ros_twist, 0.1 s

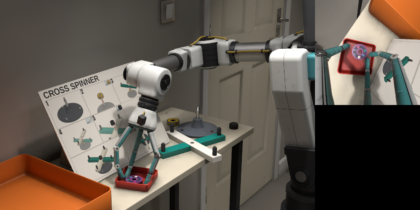R 423 313 819, 4 44 -89, 100 1 5, 48, tips 0 -68 199, 10 6 198, -9 5 199. Base. Camera -398 1278 1476, 56 -76 -33, -81 -59 -1

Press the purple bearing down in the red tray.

twist: {linear: {x: 0.000, y: 0.000, z: 0.000}, angular: {x: 0.00, y: 0.00, z: 0.00}}
gripper: {position: 0.048}
thumb: {thumb_x: 0.000, thumb_y: 0.056, thumb_z: 0.004}
index: {index_x: 0.000, index_y: 0.000, index_z: 0.000}
middle: {middle_x: -0.020, middle_y: 0.010, middle_z: 0.001}
cmd_vel: {linear: {x: 0.000, y: 0.000}, angular: {z: 0.00}}
